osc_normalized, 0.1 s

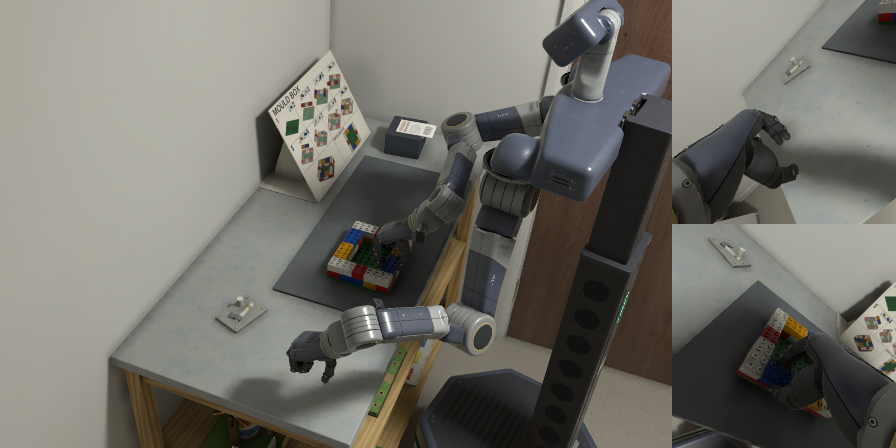R 344 196 58, -1 2 -100, 98 17 -1, 26, tips 14 25 125, 23 65 126, 6 66 125, -10 43 56, -22 41 51. L 287 600 79, 0 1 -100, -100 0 0, 39, tips 15 -19 124, 24 -73 125, 7 -73 125, -10 -40 66, -21 -39 59. Base. Camera -301 1441 1269, 43 -66 -62, -83 -56 3

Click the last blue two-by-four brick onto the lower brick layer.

[-0.022, -0.003, 0.001, 0.000, 0.000, 0.000, 0.78, 0.000, 0.000, 0.000, 0.000, 0.000, 0.000, 0.000, 0.000, 0.000, 0.000, 0.000, 0.000, 0.000, 0.000, 0.000, 0.000, 0.000, 0.000, 0.000, 0.000, 0.000, 0.19, 0.000, 0.000, 0.000, 0.000, 0.000, 0.000, 0.000, 0.000, 0.000, 0.000, 0.000, 0.000, 0.000, 0.000, 0.000, 0.000, 0.000, 0.000]
